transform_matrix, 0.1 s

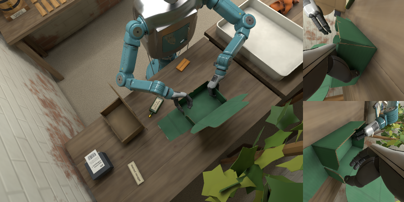R 594 -201 894, 76 -2 -65, -4 100 -7, 30, tips 15 24 124, 21 69 125, 4 69 125. L 586 34 810, 54 3 -84, -15 99 -6, 3, tips 13 -38 123, 21 -55 124, 5 -57 124. Base. Camera 855 -439 1927, -36 8 -93, 48 87 -11
right matrix: -0.645 -0.035 0.763 0.594 -0.076 0.997 -0.018 -0.201 -0.760 -0.070 -0.646 0.894; gripper: 0.030; thumb: 0.015 0.024 0.124; index: 0.021 0.069 0.125; middle: 0.004 0.069 0.125
left matrix: -0.832 -0.148 0.535 0.586 -0.157 0.987 0.030 0.034 -0.533 -0.059 -0.844 0.810; gripper: 0.003; thumb: 0.013 -0.038 0.123; index: 0.021 -0.055 0.124; middle: 0.005 -0.057 0.124
base: 0.000 0.000 0.000

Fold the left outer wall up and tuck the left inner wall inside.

right matrix: -0.645 -0.035 0.763 0.593 -0.076 0.997 -0.018 -0.201 -0.760 -0.070 -0.646 0.894
left matrix: -0.826 -0.145 0.545 0.586 -0.154 0.988 0.029 0.036 -0.543 -0.060 -0.838 0.817; gripper: 0.000; thumb: 0.020 -0.071 0.107; index: 0.020 -0.036 0.114; middle: 0.004 -0.047 0.120
base: 0.000 0.000 0.001
